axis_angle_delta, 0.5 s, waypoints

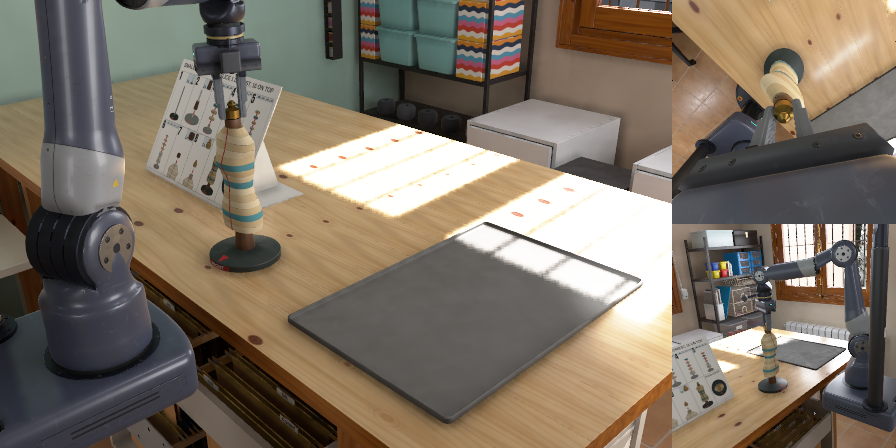R 424 175 294, 0 0 -100, 92 -39 0, 26. Base. Camera -228 -888 647, 58 69 -43, 76 -65 -3

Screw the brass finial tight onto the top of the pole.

position: 0.0 0.0 0.1; rotation: -0.01 0.00 -1.00 15.3; gripper: 1.3
base: 0.0 0.0 0.0
